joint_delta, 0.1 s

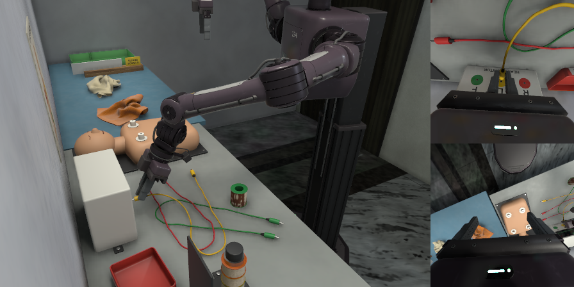R joints -17 146 51 109 -84 55 147, 400 -191 1216, 0 0 -100, 0 100 0, 110. L joints 90 41 -111 79 -51 -21 142, 658 281 862, 48 15 -87, -28 96 0, 13. Torso joints 726. Base. Camera 581 1054 1448, -15 -86 -49, -98 17 1

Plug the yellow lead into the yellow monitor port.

L497495501485503506492487 B500500500
